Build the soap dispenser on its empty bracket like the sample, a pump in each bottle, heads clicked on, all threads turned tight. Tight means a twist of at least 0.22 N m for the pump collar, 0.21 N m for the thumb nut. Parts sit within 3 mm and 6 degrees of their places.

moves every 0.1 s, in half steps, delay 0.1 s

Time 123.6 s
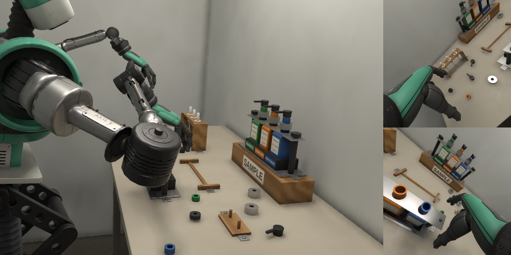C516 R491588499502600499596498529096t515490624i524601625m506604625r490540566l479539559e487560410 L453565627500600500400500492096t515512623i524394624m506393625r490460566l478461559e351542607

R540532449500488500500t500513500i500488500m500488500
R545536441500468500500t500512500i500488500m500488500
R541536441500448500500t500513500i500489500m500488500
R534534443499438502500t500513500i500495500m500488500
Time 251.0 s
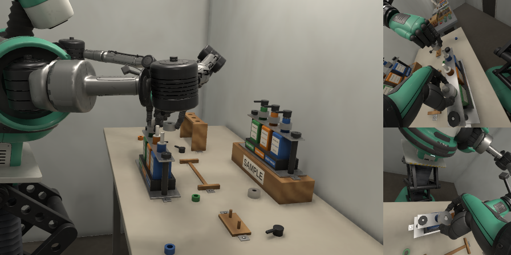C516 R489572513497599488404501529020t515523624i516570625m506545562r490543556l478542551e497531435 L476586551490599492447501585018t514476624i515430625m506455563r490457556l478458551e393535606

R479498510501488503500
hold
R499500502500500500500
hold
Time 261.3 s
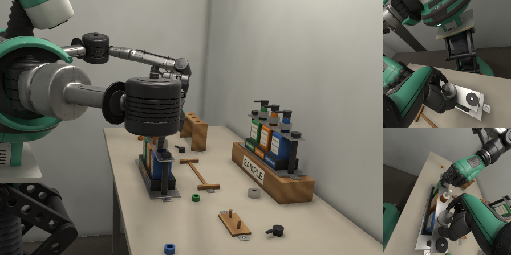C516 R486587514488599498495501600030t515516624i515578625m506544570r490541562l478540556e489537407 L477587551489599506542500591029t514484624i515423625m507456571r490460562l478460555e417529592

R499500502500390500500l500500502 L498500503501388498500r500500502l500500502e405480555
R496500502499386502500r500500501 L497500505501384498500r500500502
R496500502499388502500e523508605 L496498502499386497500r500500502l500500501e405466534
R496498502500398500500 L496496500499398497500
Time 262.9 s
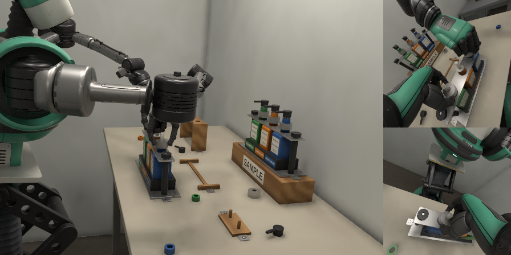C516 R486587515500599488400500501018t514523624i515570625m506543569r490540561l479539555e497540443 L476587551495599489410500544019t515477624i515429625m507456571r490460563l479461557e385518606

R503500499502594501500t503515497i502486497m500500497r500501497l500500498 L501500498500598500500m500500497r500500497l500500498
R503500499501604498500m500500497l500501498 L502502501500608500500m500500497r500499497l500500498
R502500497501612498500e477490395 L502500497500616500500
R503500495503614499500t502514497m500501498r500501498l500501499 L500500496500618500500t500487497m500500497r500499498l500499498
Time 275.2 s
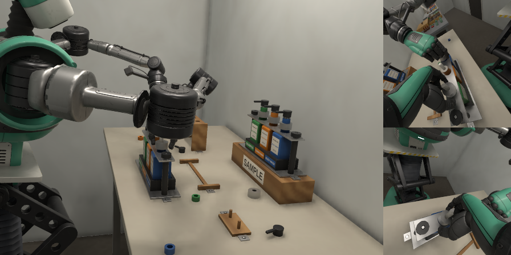C516 R486588515495599489408499539030t515516625i515578626m506543574r490541565l479539560e496544433 L476588551489599495450499587029t515484624i515422625m506457574r490459565l479461560e395523604

R499498497498442499500t500510500i500494500 L498498499498418499500e460434491
R499500497498462499500t500505500i500493500 L497498498500426500500t500496500i500504500
R501500498499480497500t500505500i500494500 L497496498500438500500t500490500i500510500e490434475
Rt500506498i501491498l500500499 L499498497500454500500t501496500i501504500e495464485
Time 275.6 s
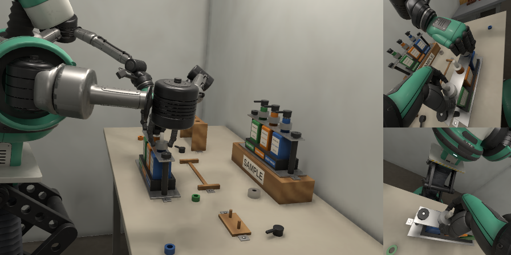C516 R486588514501599488401500490020t516523625i515572626m507543574r490540566l479539560e497543446 L476588551495599489407500536026t515482624i515424625m506457574r490459566l479461560e386507601

R500500500500498500500t501517495i502482495m500500497r500500497l500500498 L501500498500474500500t501487498i501513498m500500498r500500498l500499498
R499500502500506500500t502526492i504474491l501500497 Lt502478494i503522494m500500497r500500497l500500497e501506503
R500500500500526500500t502527491m500500497r500500497 Lt502474492i503526492m500500497l501500497
R500500500500550500500t502528491i503473491m500500497r500500497l501501497e502498456 L500498500500506500500m500500497r500500497l501500497e494524513
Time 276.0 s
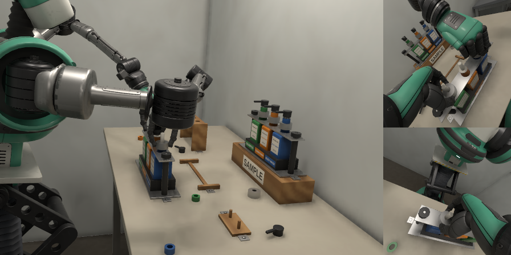C516 R486588515501599488401500490018t516524624i516570626m507543572r490540564l479539558e497543446 L476588551497599488402500521018t515476624i515430625m506457572r490459564l479461558e386506600

R501500498500574500500m500500497 L501498498500524500500t503474492i504526491m500500497r500500497e492548523
R501498498500584500500m500500497r500500497l500500498 L500500500500544500500i504526491m500500497l500500498e492574531
R503498499502570501500m500500497r500500497l500500498 L502500501500562500500m500500497r500500497l500500498e503590528
R503500499503550499500 L502500501500572500500e517592518
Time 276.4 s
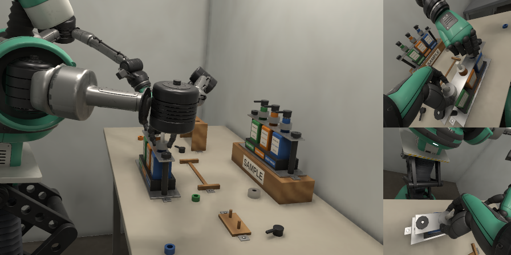C516 R486588514496599488407500537017t514524624i514569625m507543568r490540561l479540555e497543434 L476588551495599489407500537017t515475624i517430625m506456569r491460561l479461555e385515605

R501500498503544499500t504527492i505474491m500500497r500501497l500501498 L500500500500574500500m500500497r499499497l500499498e529576507
R501498498501548498500 L500500500500572500500
R501498498500552500500 L501500498500566500500m500500497
R501498498500554500500t504527491m500501498r500501499l500501499 L501500498500558500500m500499498r500499498l500499499
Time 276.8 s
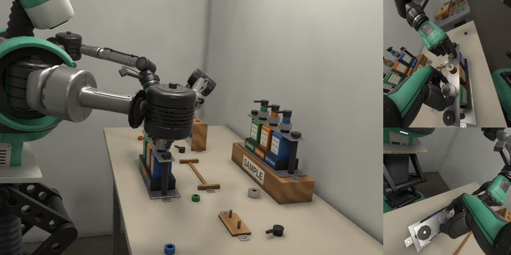C516 R486588515492599491426500568017t514524624i517570626m507544565r490541557l479540553e495543423 L476588551490599492438500578017t515475624i517430625m506456565r490459558l479460553e391531606

R501500498502554501500 L500500500500552500500
R501498498503552499500 L500500500500550500500e542504482
R501498498501552498500t507527491i501473490r499501499l500501499 L500500500500550500500m500499499r500498499l500499499
R501498498500554500500 L500500500500550500500
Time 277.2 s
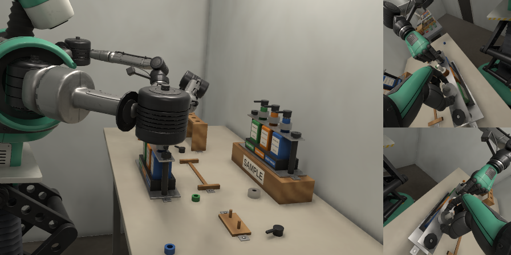C516 R486588514489599496462500592017t511525624i518570626m507544563r490542557l478541552e491542412 L476588551488599497478501597017t516475624i516430625m506456563r490458556l478459551e402534602

R501498498500554500500e486484467 L500500500500552500500
R504498498500554500500t513527492m500501500r500501500 L500500500500552500500
R505500496501552498500 L498500499502550501500
R507500497501548498500t518527492i502474491 L498500499503550499500t497474492e542496472
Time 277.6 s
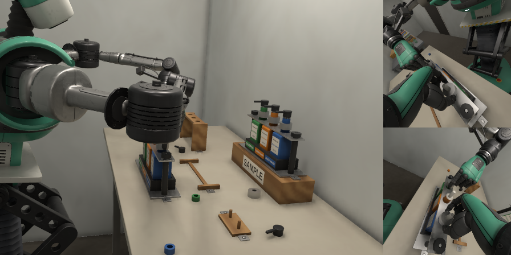C516 R485588514487599499494500600017t506525623i516570626m507545563r490542556l478542551e489540407 L477588551488599500510501599018t520475624i515430625m506455563r490457556l478458551e409535598

R499500497500536500500t515525493i503477493 L497498501503552499500t494475492
Rt515522494i503479494 L494498501502554501500e537488469
R493498500t511518495i503482495 L494498501502550501500t490475491
Rt510516496i502484496 L496498502500544500500t488475491i505527491
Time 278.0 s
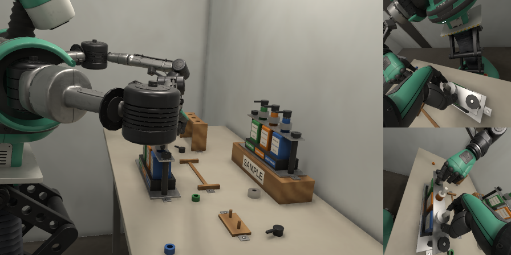C516 R487588514488599503519499598015t513527624i515569625m507545563r490543556l478542551e488539404 L477588550489599505545501589017t525474624i514430625m506455563r490457556l478458551e417534592

Rt510514496i502485496 L500498500501532498500
Ri502486496
Rt510514497i502487497 L501498498t490477492i503527491
Rt510517496i502484496 L501498498501502498500
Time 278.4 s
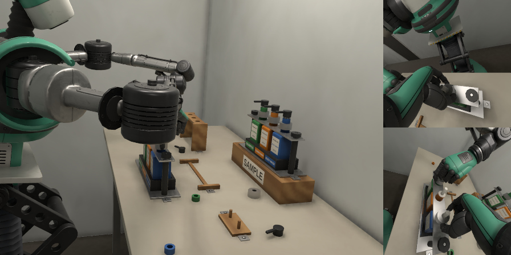C516 R487588514488599503519499598016t513526624i514569625m507545563r490543556l478542551e488539404 L476588551490599507564501577015t522473624i517430625m506454562r490457556l478458551e421534589

Rt510522493i503479493 Lt489477492
hold
Rt506511497i502489497 L503498499501510498500
Rt500499500i500501500 L503498499499526497500t488477492e515490484
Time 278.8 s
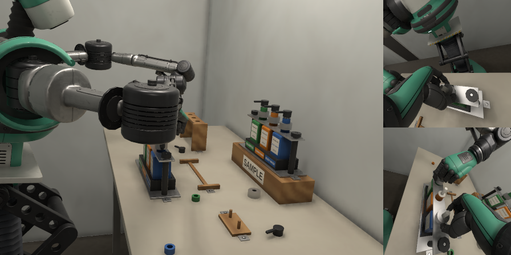C516 R487588514488599503519499598016t513526624i515569625m507545563r490543556l478542551e488539404 L476588551490599508564501577015t522473624i517431625m506454562r490457556l478458551e421534588

R491500499t500499500i500501500 L501498498499538497500
Rt501498500i500501500 L502498497499542497500
Rt501498500i500501500 L504500498499534497500t487477491
Rt501497500i500501500 L504500498501518498500
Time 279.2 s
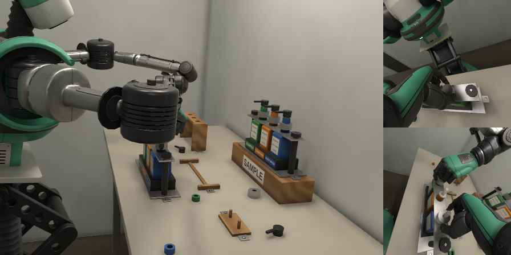C516 R486588514488599503519499598019t512524624i514572625m507545563r490543556l478542551e488539404 L476588551492599509580501560015t522473624i517431625m506454561r490457556l478458551e425533585

R500500500500488500500t501492500i501506500m500499504r500498503l501498502
R502500501500466500500t501493500i501507500m500498507r500497504l500499503 Lt486477491i502524491
R501502503497440501500t501495500m500498507r500498506l501498506
R500502504497416501500i500501500m500499507l500500504 Lt486478491i501522492
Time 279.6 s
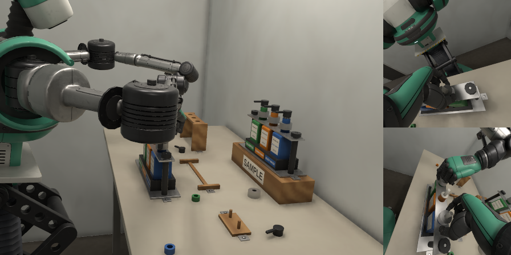C516 R486588514488599501508500600028t514518624i515577625m507544566r490541558l478541553e488539405 L476588551492599511585501553014t521473624i518433625m506454561r490457556l478458551e426533583

R500500504500400500500i500498500l500500502e527510565
R498500503500390500500t501500500i500498500r500500502l500500502
R496498502500394500500t501505500i500496500m500501502r500500504l501499503 Lt487479492i502521492
R497500501499416502500t501511500i500491500 Li502520493
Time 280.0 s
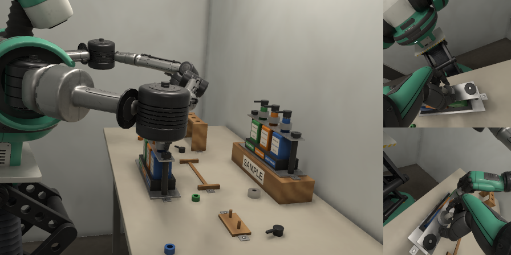C516 R486588515491599493443501582029t514516624i515578625m507543573r490540563l478540557e494542418 L475587551492599511585501553014t520473624i517434625m506454561r490457556l478458551e426533583

R500500500500444500500t500502500i500497500r500500502 Lt488480493
R503500499500472500500t500508499i501491499m500500498r500500499l500500499e504496527
R503502499t501516496i502484496m500500497r500500497l500500497
Rt502525493i503477493m500500497
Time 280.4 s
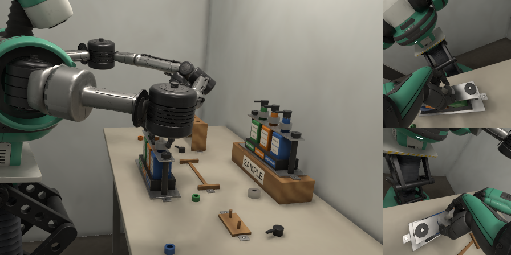C516 R485588515494599490413500549022t515521624i515572625m507544574r490540566l479539559e496543430 L475587551493599511585501553014t519473624i517434625m506454561r490457556l478458551e426533584

R503500499500506500500m500500497r500500497l501501497
R503500499500522500500t502526492i504476492m500500497r500500497 Li502519494
R504500498500538500500m500500497l501501498
R502500497502548501500i503476492m500500497r500500497l500500498
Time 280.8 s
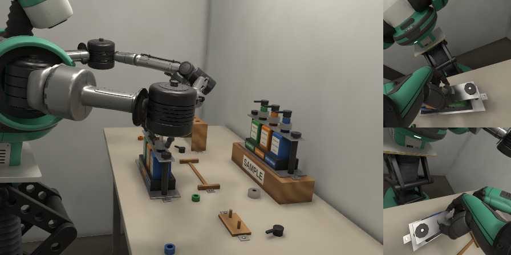C516 R485588515494599489416500554018t515523624i516569625m507544570r490540562l479540555e496543428 L475587551493599511585501553014t519473624i517433625m506454561r490457556l478458551e426533584

R501500498502552501500m500500497l500500498 Lt488481494i502519494
R503500499500554500500e487488449 Lt489482494i502518494
R504500498501552498500t510526493m500500497r500501497l500501498 Lt489483494i502517495
R504500498503548499500t514526493m500500497 Lt489484494i501515495
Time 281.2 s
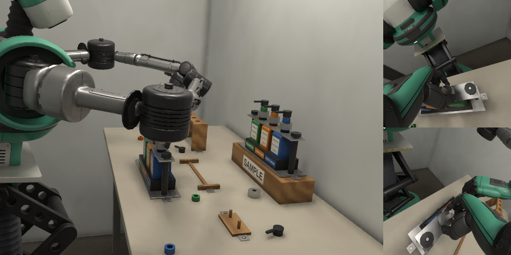C516 R485588515490599492441501581017t508524623i518568625m507544566r490540559l479540553e494542419 L476587551493599511585501553014t519473624i517433625m506454561r490457556l478458551e426533584

R503500499502538501500t517527493
R504500500502522501500 Lt489483494i501516495
Rt514528491i500479492r500501499l500501499 Lt488480493i502519494
Lt488477492i502521493
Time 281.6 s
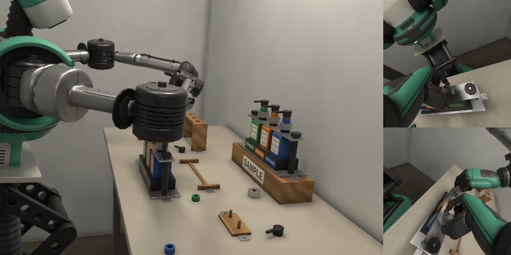C516 R485588515488599495463500593018t510523624i519566625m507545563r490541557l478541552e492541413 L475587551493599511585500553015t519473624i517434625m506454561r490457556l478458551e426533584

hold
Rt515528491r499502499 Lt488479492i502520493
Lt488480493i501518494
Rt516528491 Lt489482494i501516495
Lt489483494
Lt489484494i501515495
Lt489486495i501513496
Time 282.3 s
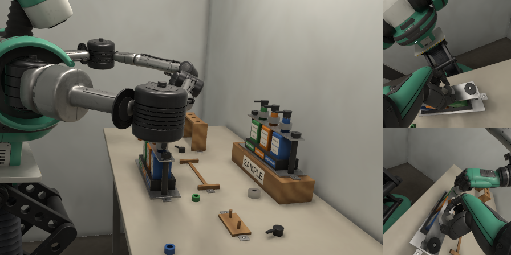C516 R485588515488599495463500593018t512523624i519567625m507545562r490543556l478542551e492541413 L475587551493599511585500553014t519473624i517434625m506454561r490457556l478458551e426533584

Rt504525492i500480493m500500501 Lt490486495
Rt495518494i501478492 Lt489484495i501514496
Rt495507498i501487496m500500501 Lt493490497i500509497
Rt499491503i501501500 Lt499498500i500501500m500500501
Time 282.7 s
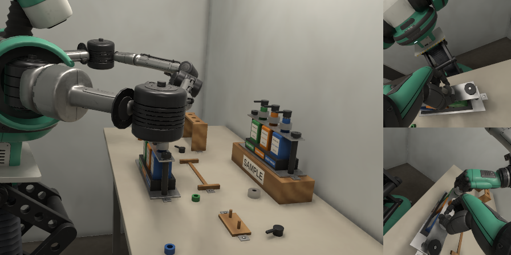C516 R483588515487599495464500593000t528544618i516560623m506545562r490543556l478542551e492541413 L475587551493599510585500553015t519474624i517434625m506454561r490457556l478458551e426533584

Rt500488503i501505501 Lt500501500i500499500
Rt500487504i501505501 Lt500501500i501499500
Rt498488503i500504500 Lt499502500i500499500
Rt497489503i500503500 Lt499502500i500499500
